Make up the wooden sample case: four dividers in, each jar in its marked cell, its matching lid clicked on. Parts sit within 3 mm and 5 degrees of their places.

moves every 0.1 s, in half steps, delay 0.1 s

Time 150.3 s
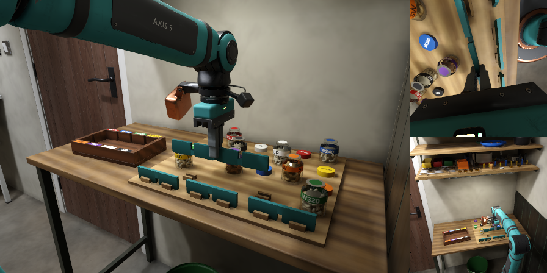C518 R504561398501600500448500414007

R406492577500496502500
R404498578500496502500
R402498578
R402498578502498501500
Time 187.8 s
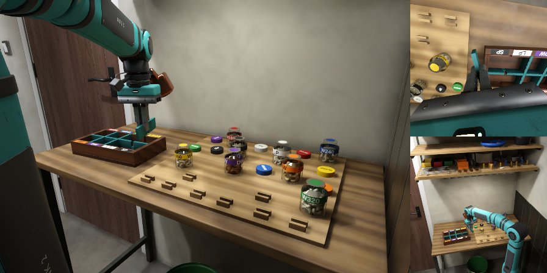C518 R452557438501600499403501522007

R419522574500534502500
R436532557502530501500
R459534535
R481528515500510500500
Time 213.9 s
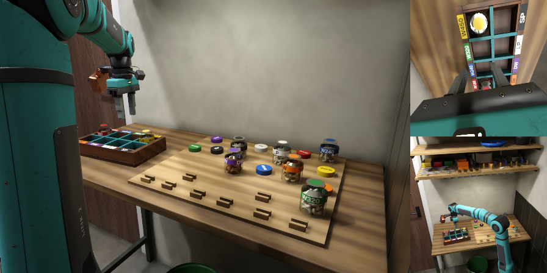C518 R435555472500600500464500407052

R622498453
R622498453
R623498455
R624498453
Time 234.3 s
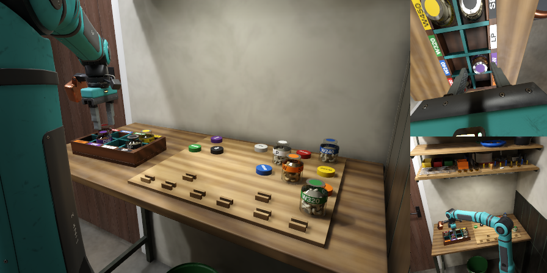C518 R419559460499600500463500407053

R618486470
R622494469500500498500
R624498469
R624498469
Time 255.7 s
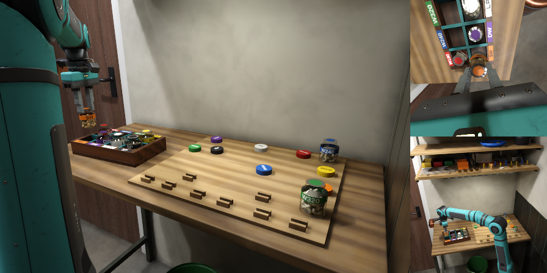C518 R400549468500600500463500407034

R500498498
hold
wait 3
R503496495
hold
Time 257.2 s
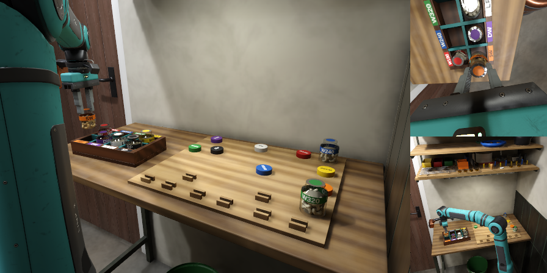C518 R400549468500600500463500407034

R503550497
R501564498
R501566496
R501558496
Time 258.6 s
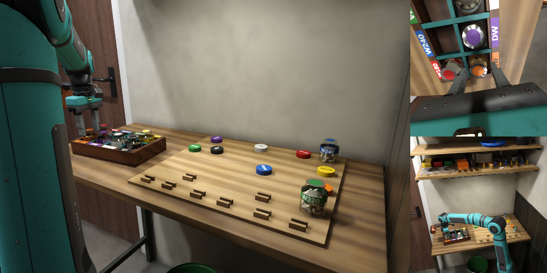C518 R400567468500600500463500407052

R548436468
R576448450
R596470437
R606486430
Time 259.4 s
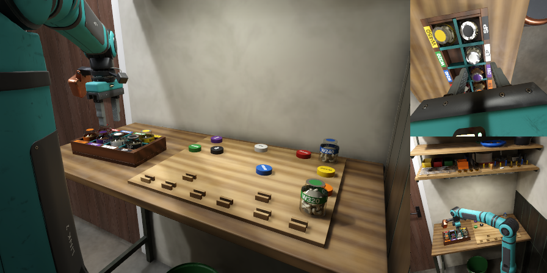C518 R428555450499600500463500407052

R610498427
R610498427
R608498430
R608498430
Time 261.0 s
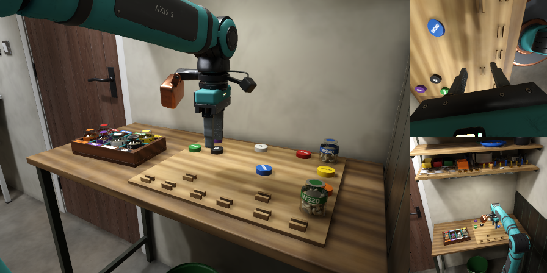C518 R508555399499600500463500407052

R610498429
R610500429
R610500429
R608500428
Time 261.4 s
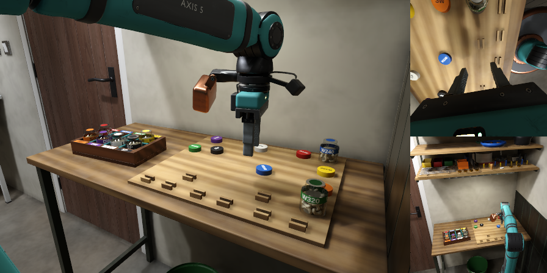C518 R528555386499600500463500407052

R606500430
R596506437
R582512447
R555518464
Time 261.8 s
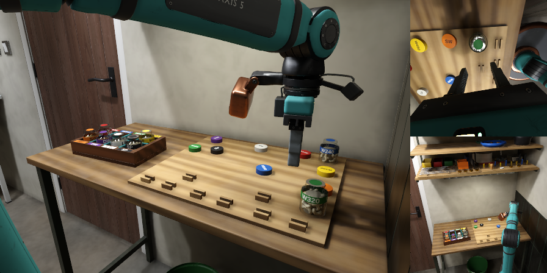C518 R547555373499600501463500407052

R530520480
R511514493
R503506497500500498500
hold
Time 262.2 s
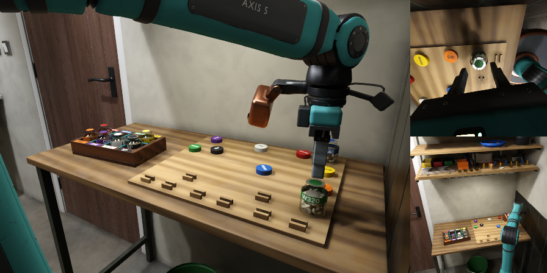C518 R555559368500600500463500407052

hold
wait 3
R496498501
hold
R496498501
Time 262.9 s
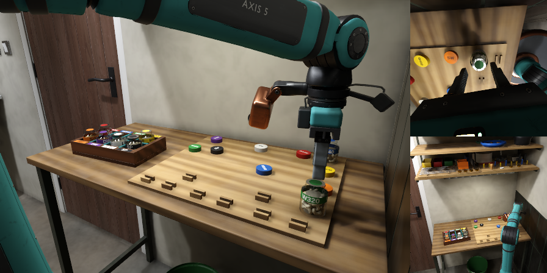C518 R555559368500600500463500407052

hold
hold
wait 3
R498510499
R497522497
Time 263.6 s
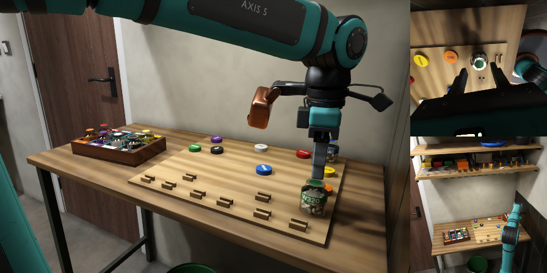C518 R555559369500600500463500407052

R497534497
R498536499
R498532499
R498520499
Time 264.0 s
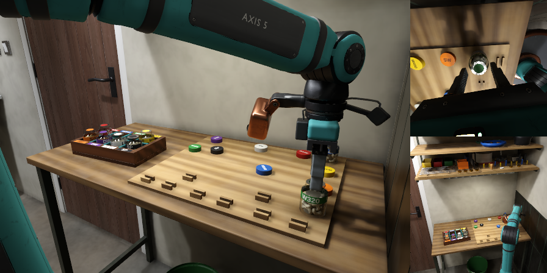C518 R555566368500600500463500407052

R498508499
R498502499
hold
R498498499500500500460
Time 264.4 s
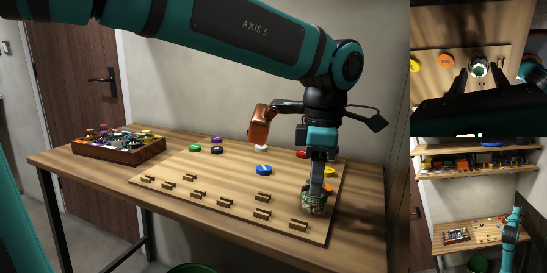C518 R555568368500600500463500407052

R498498499500500500460
R498498499500500500460
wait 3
R498478499
R498454500
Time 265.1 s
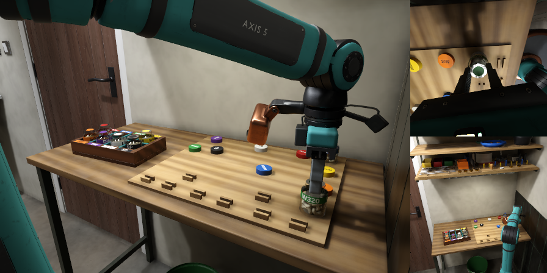C518 R554568368500600500463500407034

R493420504
R484400512
R459404533
R433424554
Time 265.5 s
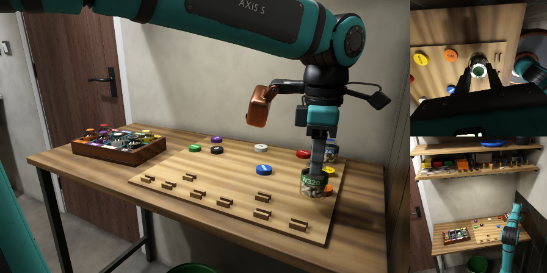C518 R553556369500600500463500407034

R413454571
R402474580
R399492583
R399496583
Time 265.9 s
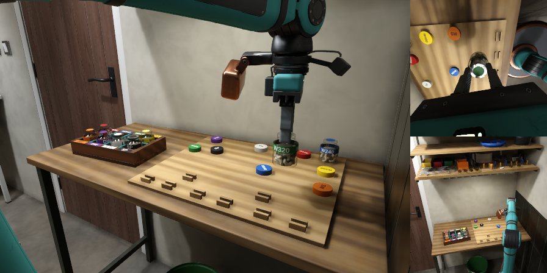C518 R539546381501600499463499407034

R399498583
R399498583
R399500583
R399500583
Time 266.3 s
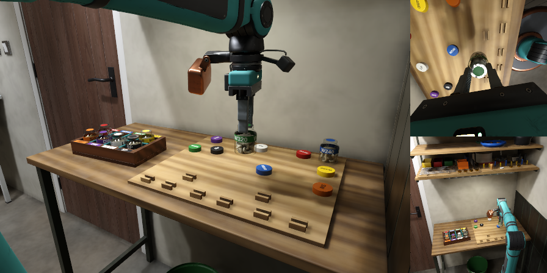C518 R521545397501600499463500407034

R399500583
R399500583
R399500583
R399500583
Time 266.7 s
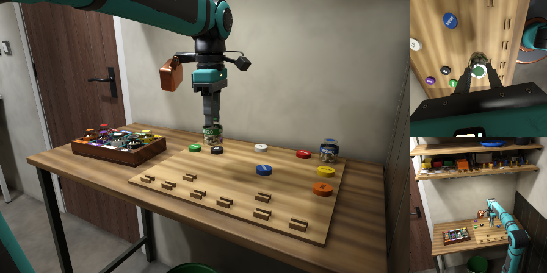C518 R502545412501600499463500407034

R399500583
R399500583
R399498583
R399500583
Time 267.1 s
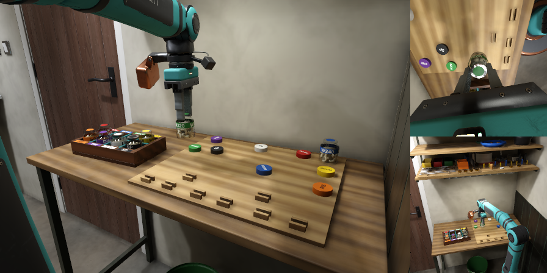C518 R484545428501600499463500407034

R399498583
R399500583
R399500583
R401500582
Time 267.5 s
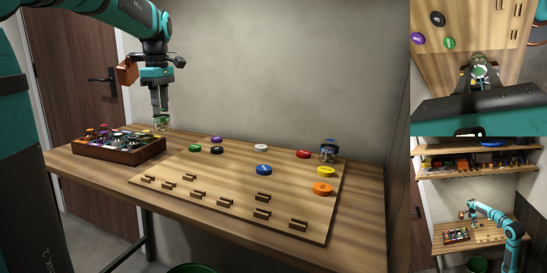C518 R465545443501600499463500407034

R401500582
R403502582
R411508574
R427514562
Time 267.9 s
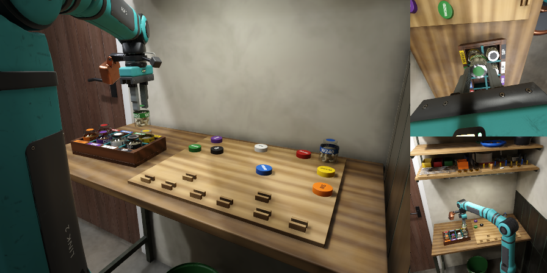C518 R447545458501600499463500407034

R452518539
R472518521
R489512507
hold
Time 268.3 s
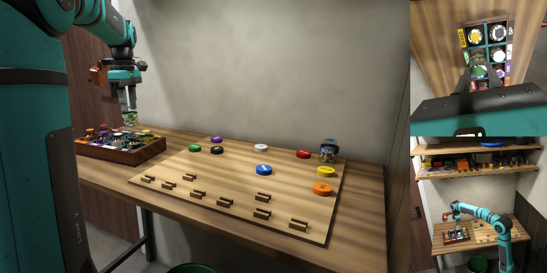C518 R436549467500600500463500407034

hold
hold
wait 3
R503496497
hold
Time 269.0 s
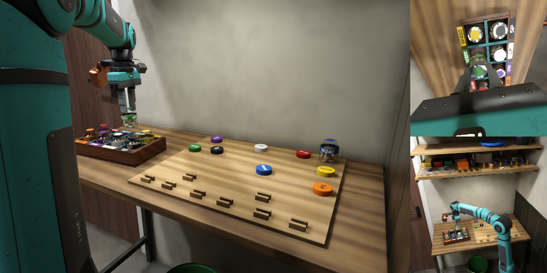C518 R436550468500600500463500407034

hold
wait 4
R501512496
R501528496
R501550496
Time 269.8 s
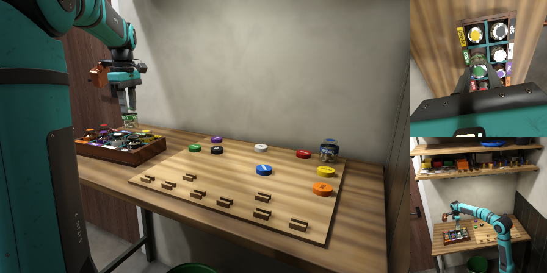C518 R436550468500600500463500407034

R501562498
R501566498
R501558498
R501540496
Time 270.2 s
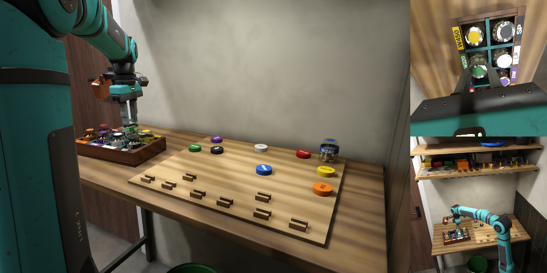C518 R436561468500600500463500407034

R499526496502498500518
R500510498
hold
hold
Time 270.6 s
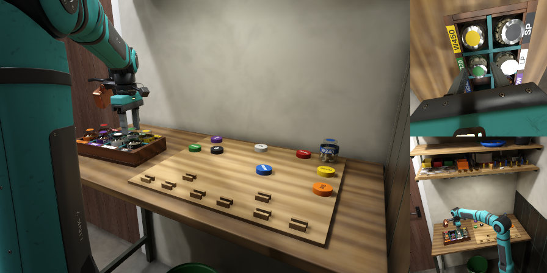C518 R436568468500600500464500407052

hold
hold
R501478498
R505458497
R527438491
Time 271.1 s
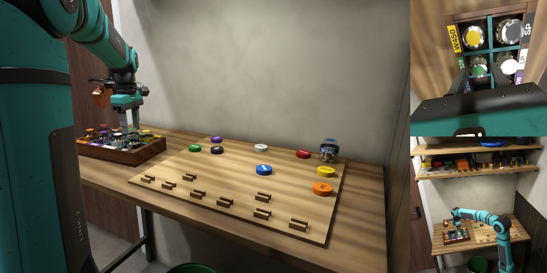C518 R436566468500600500464500407052

R552434485
R585450477
R608470471
R622486468
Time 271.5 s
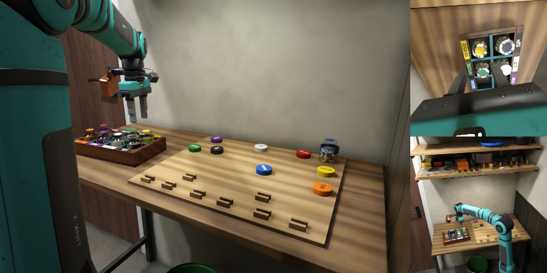C518 R447556465500600500464500407052

R624494467
R624498467
R624498467
R626498467
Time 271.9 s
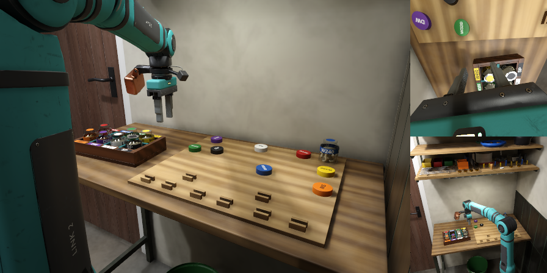C518 R470555459500600501464500407052

R626498467
R626498469
R624498469
R624500469
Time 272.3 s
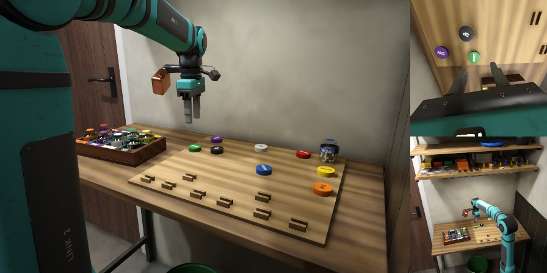C518 R493555454500600501464500407052

R624500467
R624498467
R624498467
R626498467
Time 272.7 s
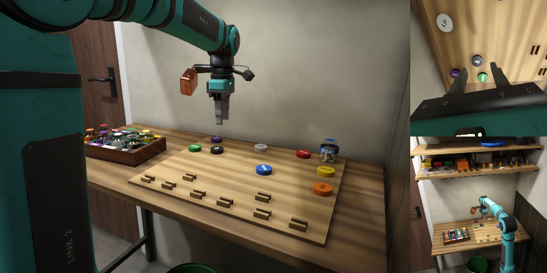C518 R516555448500600501464501407052

R626500469
R624500469
R624500469
R624498467
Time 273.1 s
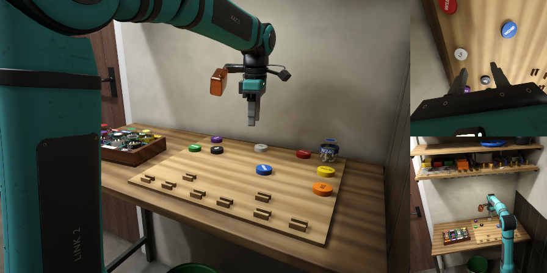C518 R539555442500600501464501407052

R624498467
R624498467
R624500469
R624502469
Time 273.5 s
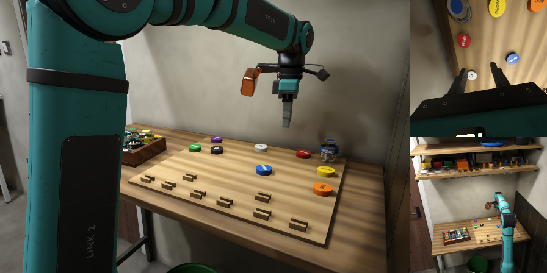C518 R562555436500600501464501407052

R620502470
R607508473
R587512478
R558518485
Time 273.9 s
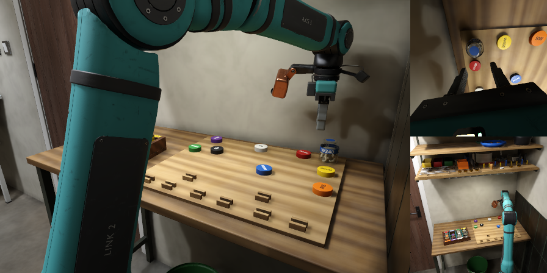C518 R584556431500600501464501407052

R531518492
R511512495
hold
hold
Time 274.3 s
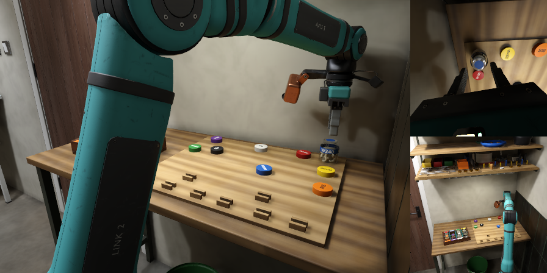C518 R590559430500600500464500407052

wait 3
R494498501
hold
R494496501
hold
